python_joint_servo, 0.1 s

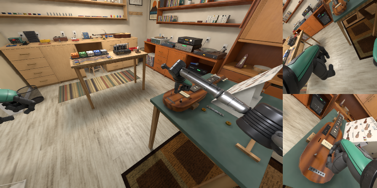R joints 78 30 -63 75 31 -101 87, 638 -233 918, -1 -1 -100, 55 -83 0, 3, tips 18 33 106, 18 58 108, 6 44 67, -10 42 59, -22 40 54. L joints 99 109 -80 112 117 -72 -42, 366 453 1005, 0 0 -100, -73 68 0, 13, tips 17 -27 106, 17 -67 108, 6 -43 74, -10 -40 66, -21 -39 59. Torso joints 224. Base. Head 0 30. Camera 146 18 1289, 79 -1 -62, 0 -100 1
right.servo_j([1.355, 0.531, -1.099, 1.302, 0.548, -1.764, 1.521])
right.gripper.move(0.003)
right.move_thumb(0.018, 0.033, 0.106)
right.move_index(0.018, 0.058, 0.108)
right.move_middle(0.006, 0.044, 0.067)
right.move_ring(-0.010, 0.042, 0.059)
right.move_little(-0.022, 0.040, 0.054)
left.servo_j([1.722, 1.906, -1.391, 1.955, 2.045, -1.249, -0.727])
left.gripper.move(0.013)
left.move_thumb(0.017, -0.027, 0.106)
left.move_index(0.017, -0.067, 0.108)
left.move_middle(0.006, -0.043, 0.074)
left.move_ring(-0.010, -0.040, 0.066)
left.move_little(-0.021, -0.039, 0.059)
torso.move(0.224)
base.move(0.000, 0.000, 0.000)
head.move(0.000, 0.524)

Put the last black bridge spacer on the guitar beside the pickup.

right.servo_j([1.393, 0.411, -1.121, 1.133, 0.519, -1.712, 1.515])
right.gripper.move(0.000)
right.move_thumb(0.018, 0.036, 0.105)
right.move_index(0.020, 0.052, 0.105)
right.move_middle(0.006, 0.044, 0.065)
right.move_little(-0.021, 0.041, 0.053)
left.move_thumb(0.017, -0.028, 0.106)
left.move_index(0.017, -0.066, 0.107)
left.move_middle(0.006, -0.044, 0.073)
left.move_little(-0.021, -0.039, 0.060)
